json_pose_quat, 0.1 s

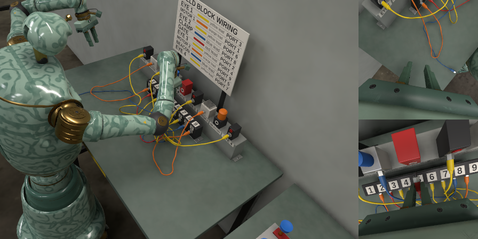R 600 -121 986, 23 0 -97, 0 -100 0, 13. L 416 311 1072, 16 -30 -94, -89 -45 -1, 32. Base. Camera -129 -950 1937, 49 50 -71, 79 -60 12
{"right": {"position": [0.600, -0.121, 0.986], "rotation": [0.002, 0.993, -0.001, 0.116], "gripper": 0.013}, "left": {"position": [0.416, 0.311, 1.072], "rotation": [0.088, 0.838, -0.518, 0.149], "gripper": 0.032}, "base": [0.000, 0.000, 0.000]}

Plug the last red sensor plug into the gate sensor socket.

{"right": {"position": [0.603, -0.121, 0.985], "rotation": [0.002, 0.993, -0.002, 0.116], "gripper": 0.000}}
